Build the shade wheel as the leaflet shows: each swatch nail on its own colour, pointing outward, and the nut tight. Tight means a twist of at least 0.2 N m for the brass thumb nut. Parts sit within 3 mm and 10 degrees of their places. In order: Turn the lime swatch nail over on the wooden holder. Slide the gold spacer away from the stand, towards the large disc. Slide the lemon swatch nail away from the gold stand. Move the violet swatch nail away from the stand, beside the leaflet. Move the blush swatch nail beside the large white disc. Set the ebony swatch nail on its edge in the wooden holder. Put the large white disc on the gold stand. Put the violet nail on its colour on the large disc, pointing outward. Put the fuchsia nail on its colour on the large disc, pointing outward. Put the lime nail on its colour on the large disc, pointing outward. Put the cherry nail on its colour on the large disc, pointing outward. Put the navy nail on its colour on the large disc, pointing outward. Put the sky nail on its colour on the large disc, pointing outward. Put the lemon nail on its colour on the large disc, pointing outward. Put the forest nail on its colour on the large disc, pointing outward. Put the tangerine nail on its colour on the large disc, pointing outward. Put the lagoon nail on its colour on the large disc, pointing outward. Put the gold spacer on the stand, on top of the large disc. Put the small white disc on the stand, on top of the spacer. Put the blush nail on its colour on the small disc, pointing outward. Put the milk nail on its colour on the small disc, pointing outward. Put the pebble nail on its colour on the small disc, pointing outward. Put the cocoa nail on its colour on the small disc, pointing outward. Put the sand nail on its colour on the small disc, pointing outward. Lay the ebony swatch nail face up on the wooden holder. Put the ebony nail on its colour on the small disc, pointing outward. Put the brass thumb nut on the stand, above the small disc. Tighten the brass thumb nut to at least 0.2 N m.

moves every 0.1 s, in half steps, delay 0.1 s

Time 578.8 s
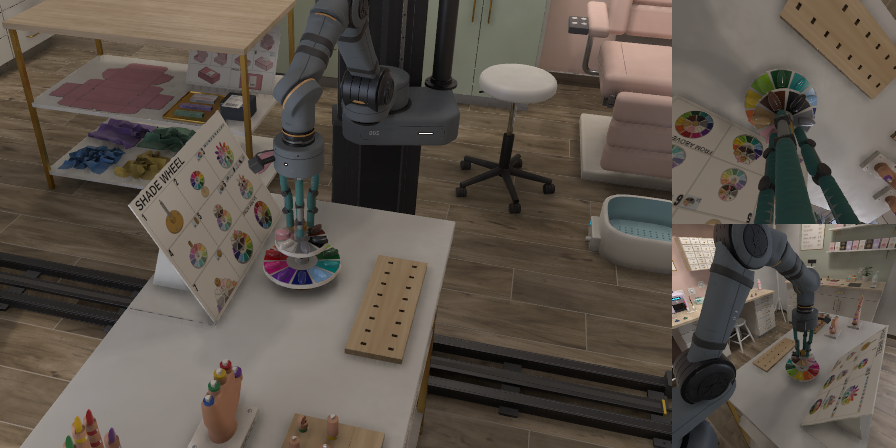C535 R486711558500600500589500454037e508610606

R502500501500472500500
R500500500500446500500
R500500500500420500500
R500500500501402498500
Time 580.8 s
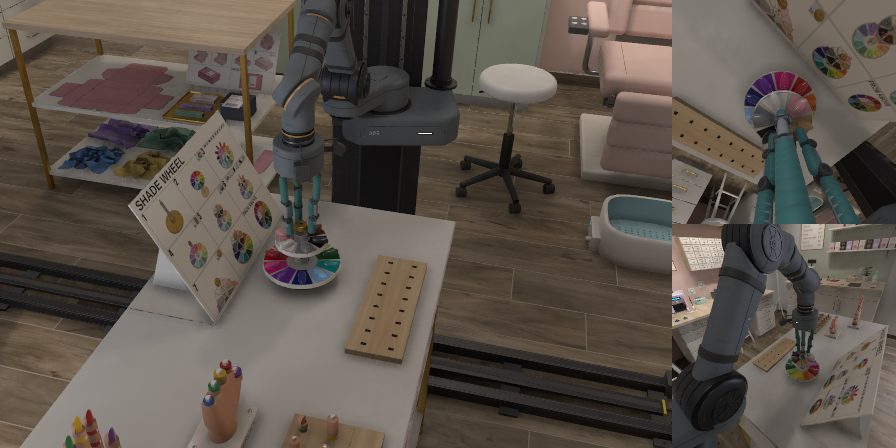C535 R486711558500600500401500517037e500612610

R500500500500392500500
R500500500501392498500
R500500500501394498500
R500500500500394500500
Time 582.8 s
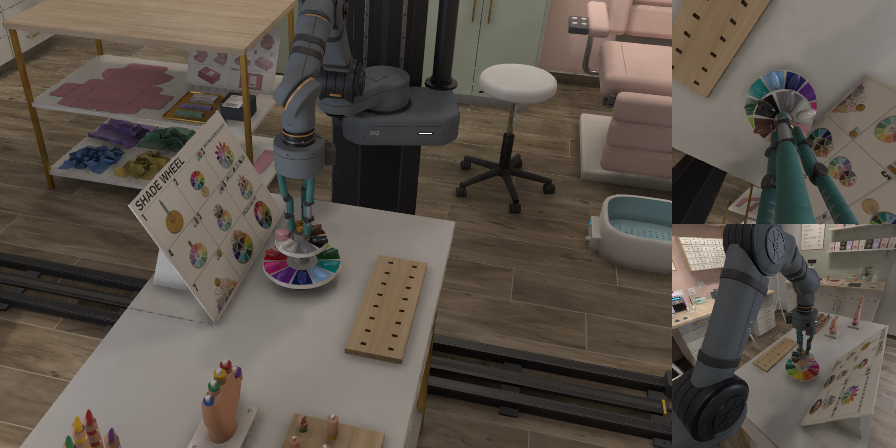C535 R486711558501600500446500416026e499612610

R498500499502608501500
R498500499500606500500
R498500499500606500500
R498500499502606501500
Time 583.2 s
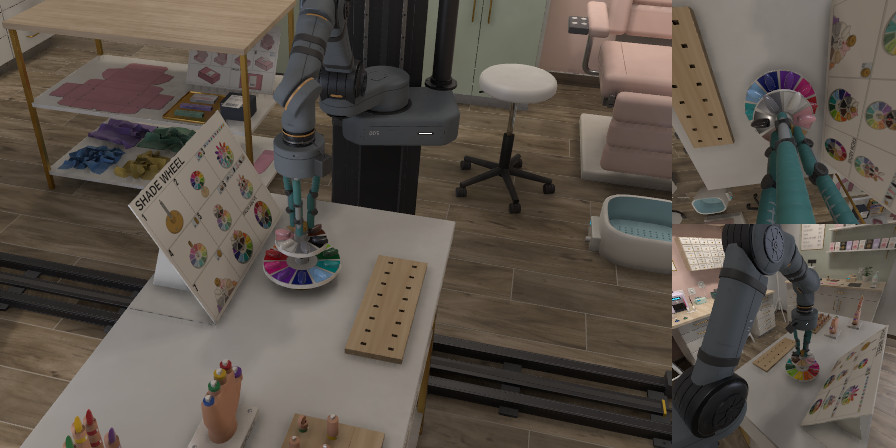C535 R486711558501600500402500481026e499612610

R498500499502606501500
R498500499500606500500
R498500499500608500500
R498500499502606501500
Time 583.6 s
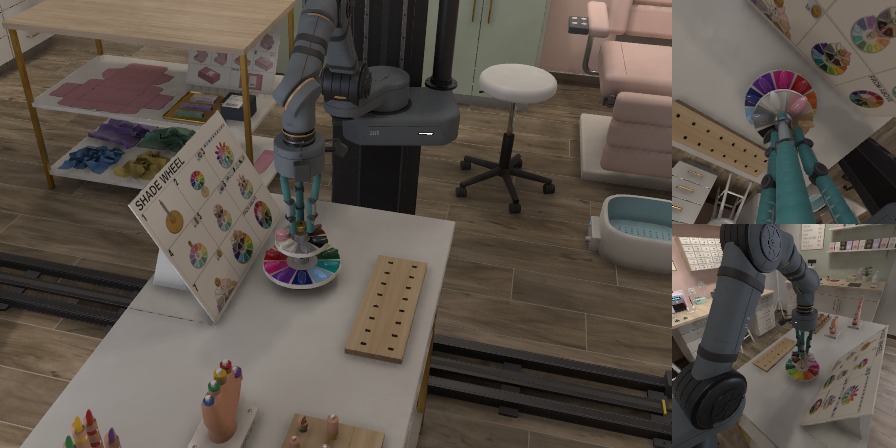C535 R486711558500600500418501557026e501611609

R498500499500606500500
R498500499500608500500
R498500499500608500500e502500496
R498500499500606500500
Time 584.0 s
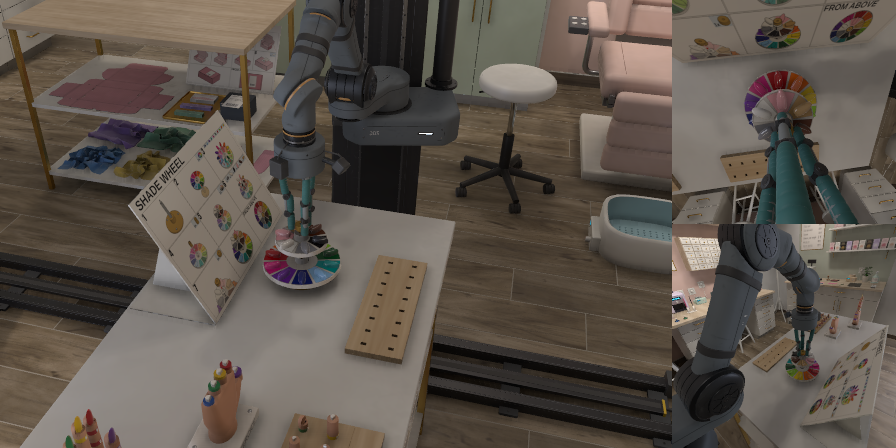C535 R486711558500600500484500599026e502611609

R498502499500606500500
R498502499500606500500
R498502499500606500500
R498502499500606500500
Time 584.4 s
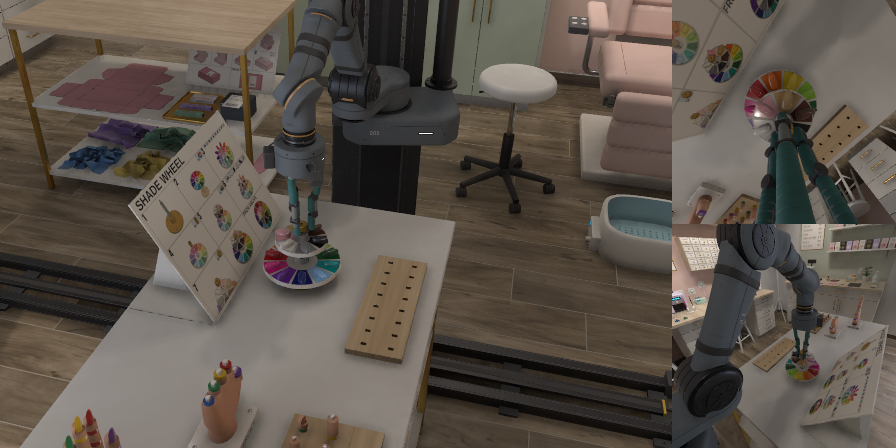C535 R486711558500600499559500581026e504610608

R498502499500608500500
R498502499500608500500
R498502499500608500500
R498502499500604500500
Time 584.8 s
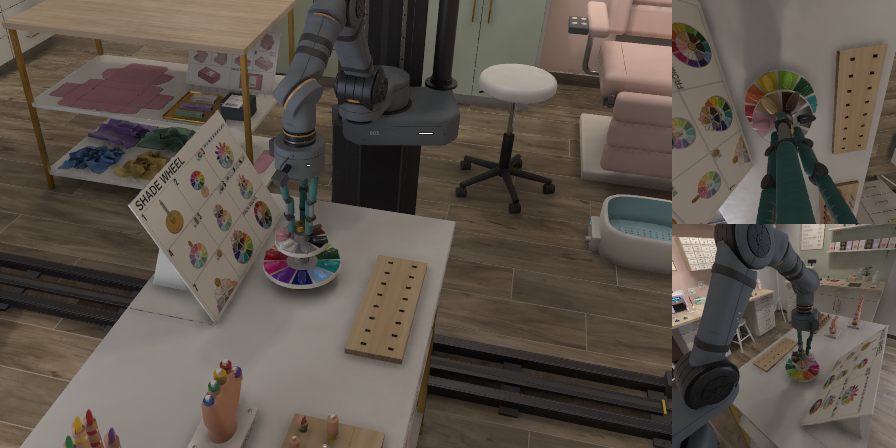C535 R486711558500600500599500514026e507610607

R498502499500588500500
R498502499500568500500
R498502499500540500500
hold
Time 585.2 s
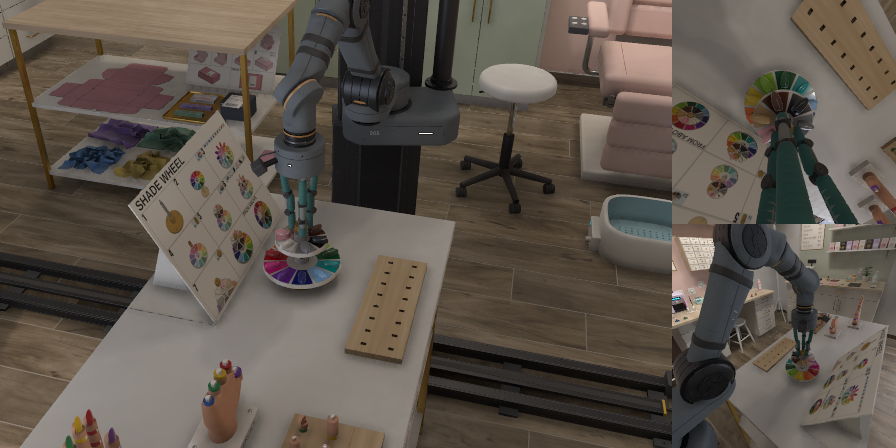C535 R486711558500600500590500456026e509610606

hold
hold
R498502499500498500511
hold
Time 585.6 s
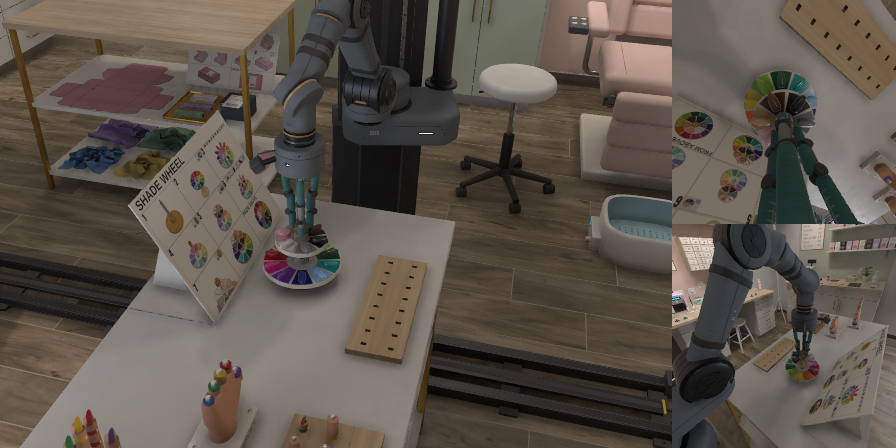C535 R486711558500600500589500453026e509610606

hold
R500500500
hold
hold
R500500500501486498500
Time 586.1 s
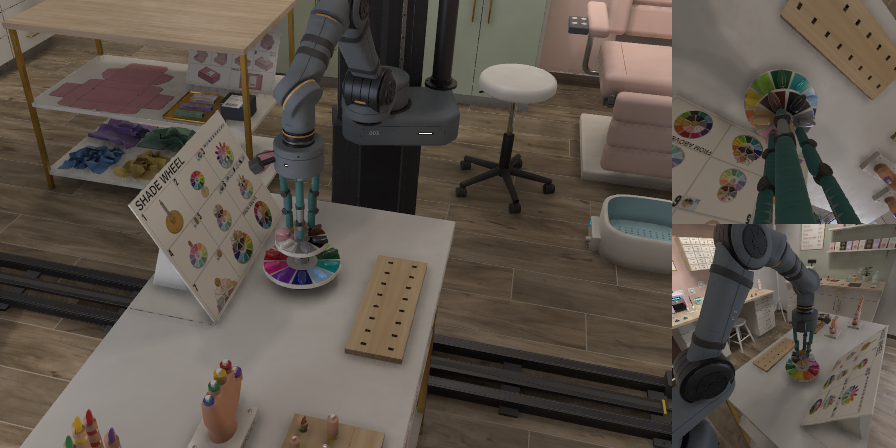C535 R486711558500600500589500454037e508610606

R500500500501460498500
R500500500500432500500
R500500500500410500500e486498507
R500500500500398500500
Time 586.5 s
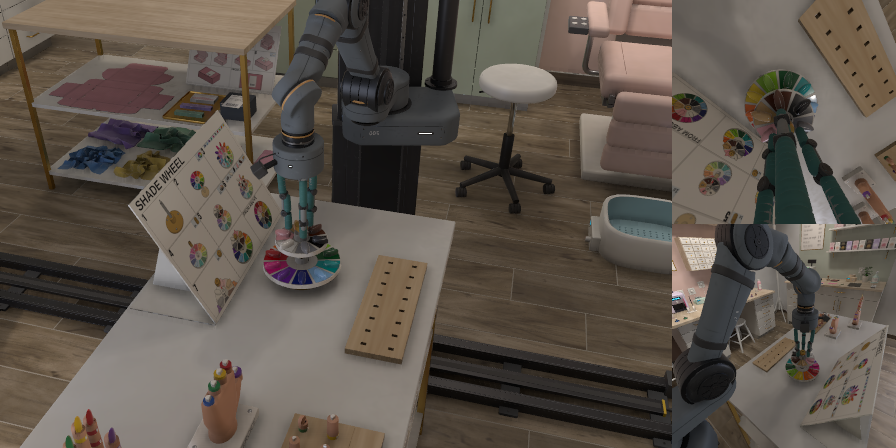C535 R486711558500600500599500489037e507610606

R500500500498392499500
R500500500498394499500
R500500500500394500500
R500500500500394500500
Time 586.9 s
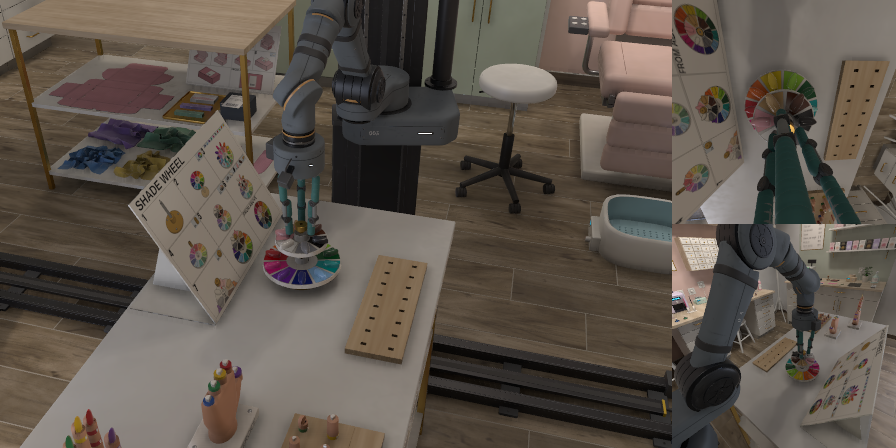C535 R486711558500600500578500563037e505610607

R500500500501392498500
R500500500501392498500
R500500500498394499500
R500500500498394499500
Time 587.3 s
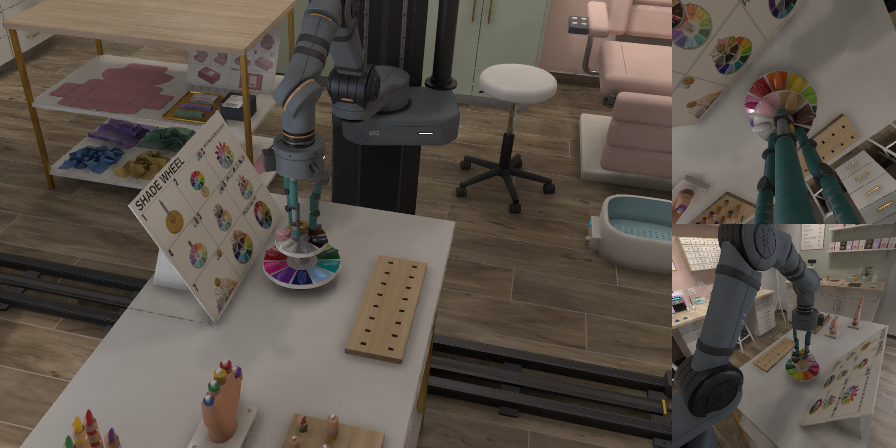C535 R486711558500600500509500600037e503611608

R500500500500392500500
R500500500500392500500
R500500500501394498500
R500500500501394498500
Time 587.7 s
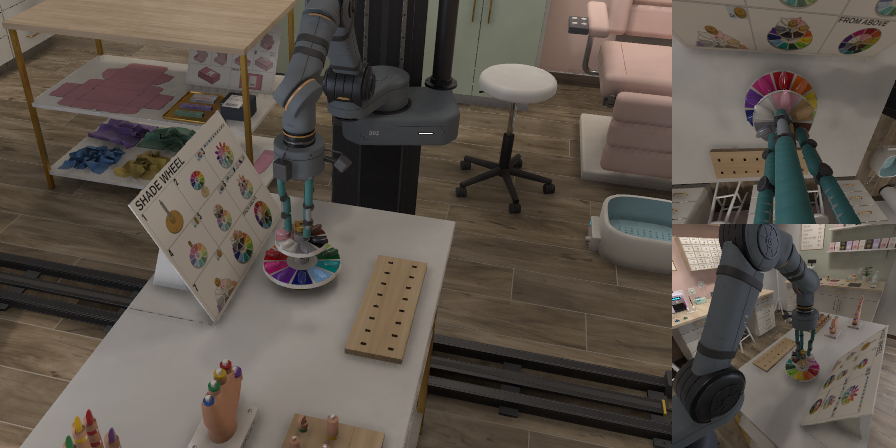C535 R486711558500600500434500575037e501611609

R500500500500394500500
R500500500500394500500
R500500500500392500500
R500500500500392500500
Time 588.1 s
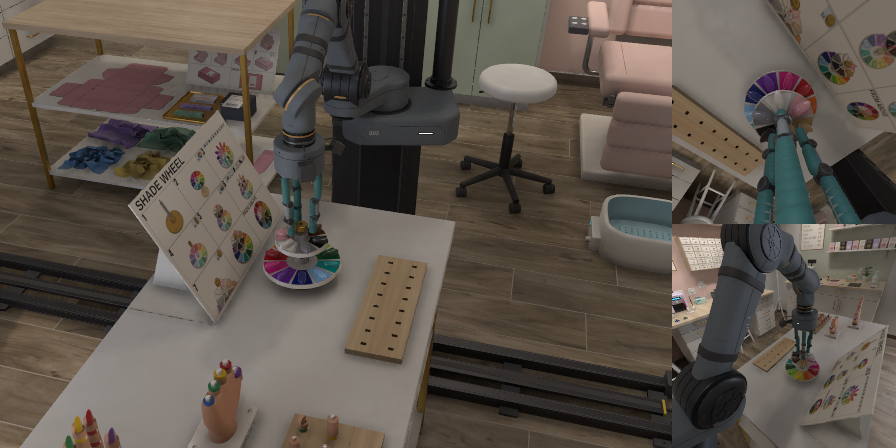C535 R486711558500600500400500506037e500612609

R500500500500392500500e489508506
R500500500501394498500
R499500502501394498500
R500500500500394500500
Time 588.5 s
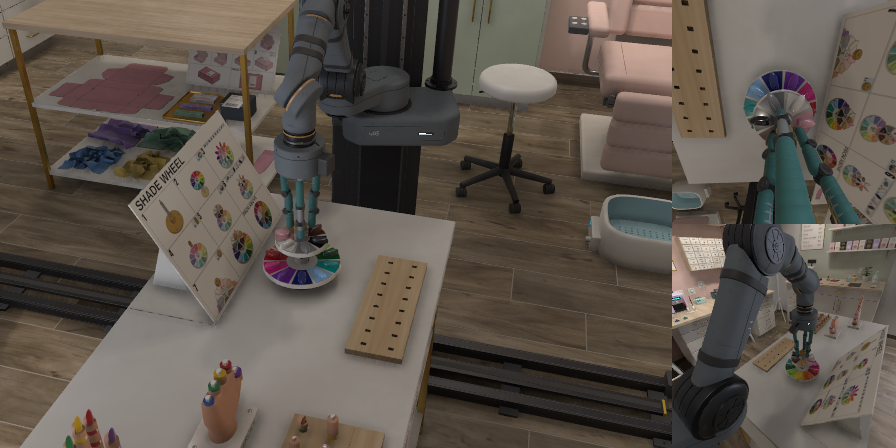C535 R486711558500600500426500432037e498613610

R503500499500392500500
R500500500500402500463
R498500499500420500500
R498500499500446500500
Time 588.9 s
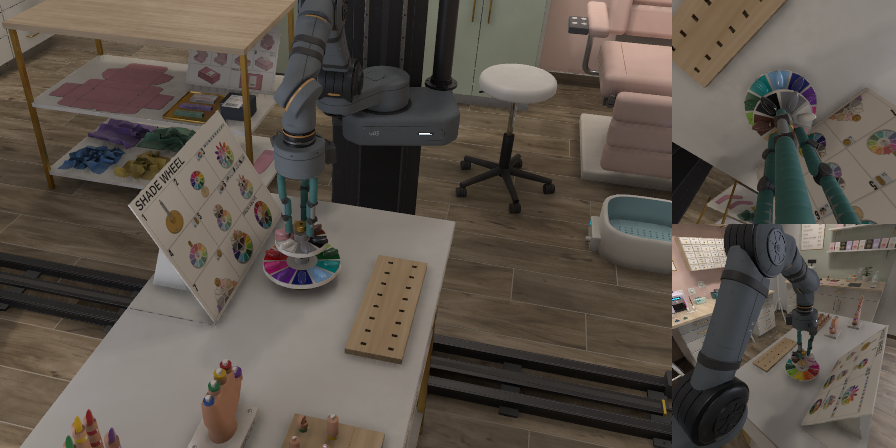C535 R486711558500600500492500400034e498613611

R500500500500476500500
hold
hold
hold
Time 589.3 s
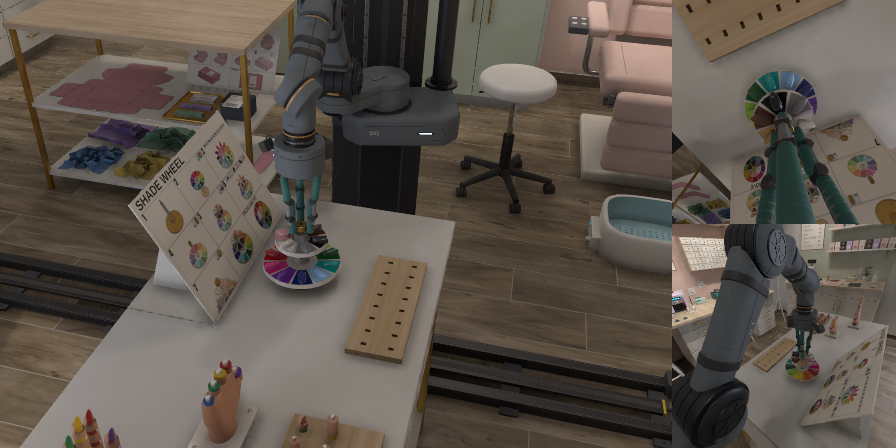C535 R486711558500600500510500400026e498614611

hold
R498500499500526500500
R498500499500556500500
R498500499500582500500
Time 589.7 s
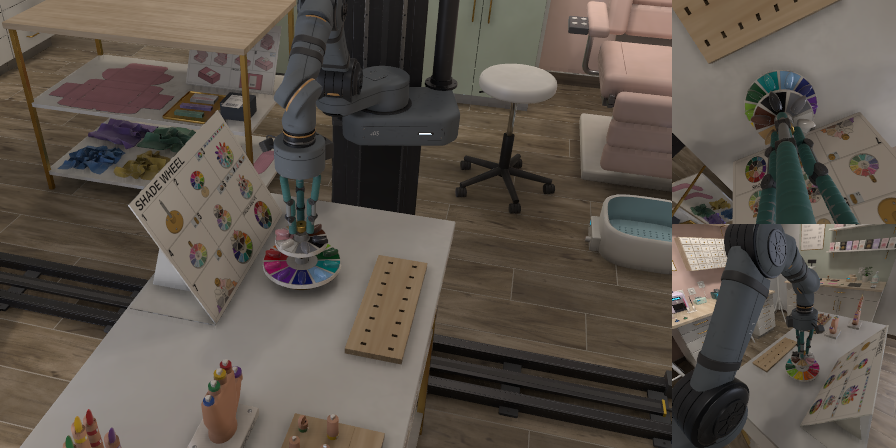C535 R486711558500600500497500400026e498613611

R498500499500600500500
R498500499500606500500
R498500499500608500500
R498500499500608500500
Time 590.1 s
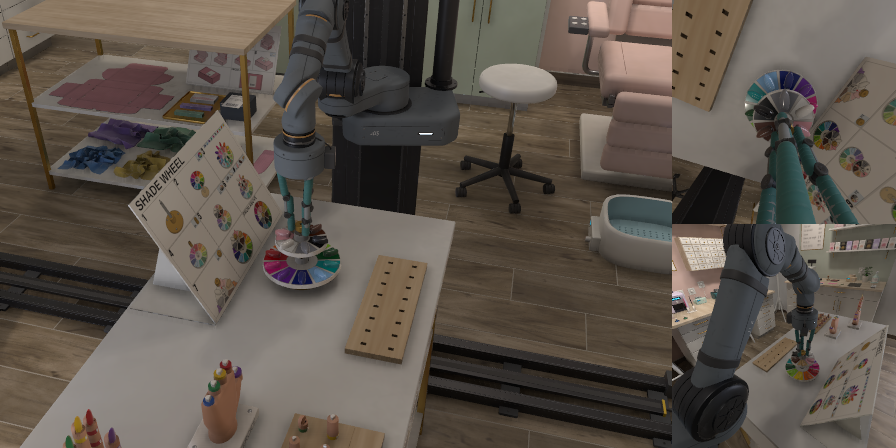C535 R486711558500600500431500428026e499613610

R498500499500606500500
R498500499500606500500
R498500499500608500500
R498500499500608500500e501500498
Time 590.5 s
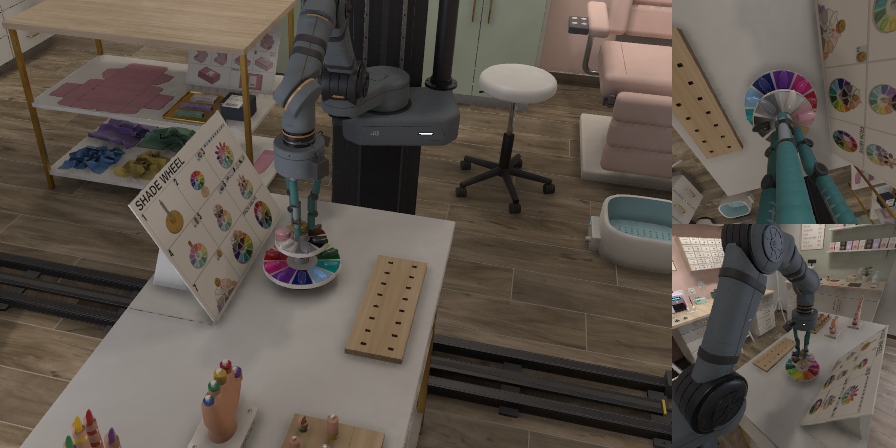C535 R486711558500600500400500499026e500612610

R498500499502606501500
R498500499500606500500
R498500499500608500500
R498500499500608500500
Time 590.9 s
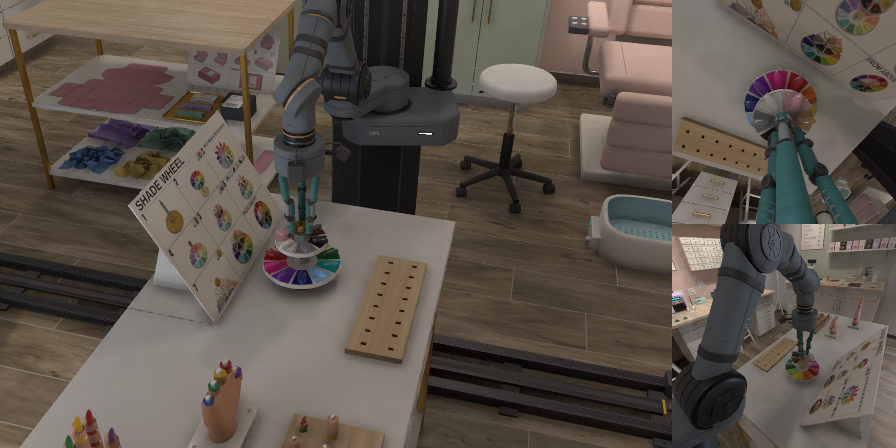C535 R486711558500600500430501571025e501611609

R498500499500606500500
R498500499502606501500
R498500499502608501500
R498500499500608500500
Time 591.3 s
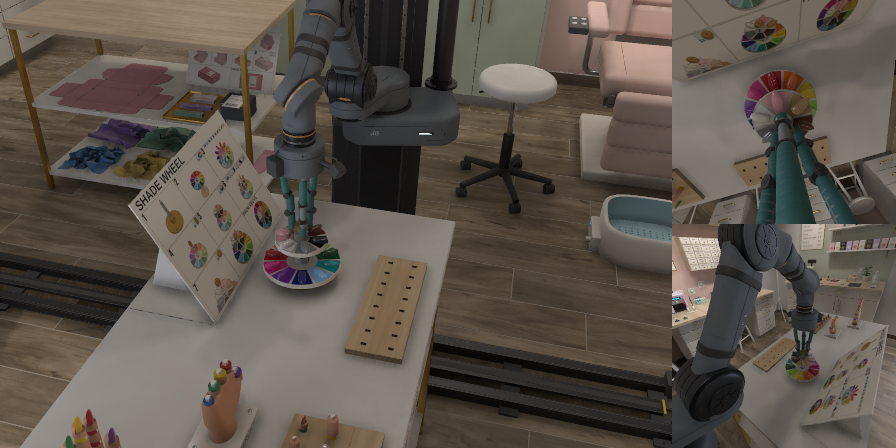C535 R486711558500600500502500600025e503611608

R498500499500606500500
R498500499500606500500
R498502499500608500500e502500496
R498502499500606500500
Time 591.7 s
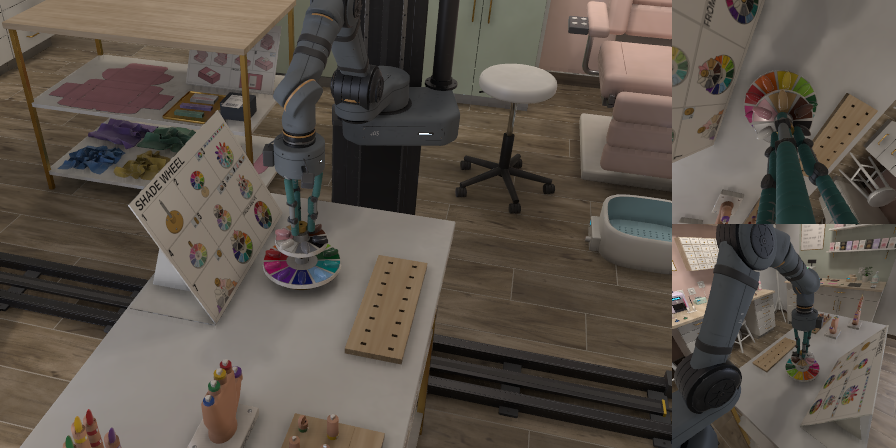C535 R486711558500600500573500568025e505610607

R498502499500606500500
R498502499500606500500
R498502499500604500500
R498502499500590500500
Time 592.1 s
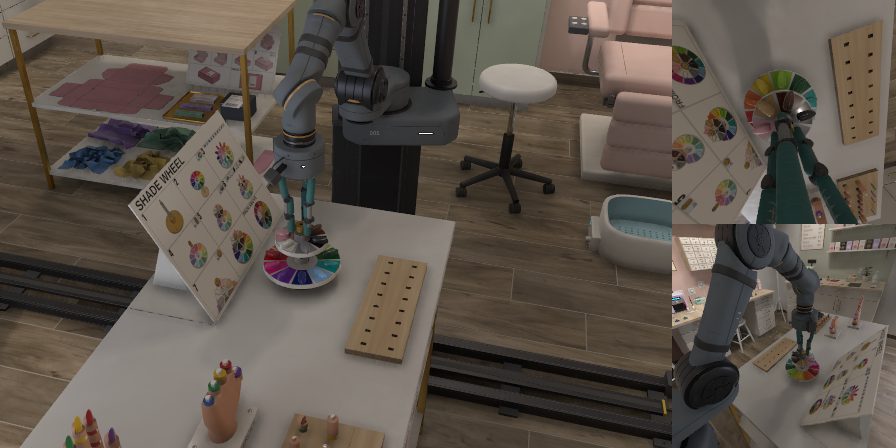C535 R486711558500600499600500496025e507610607

R498502499500568500500
R498502499500538500500
R498500499500514500500
hold
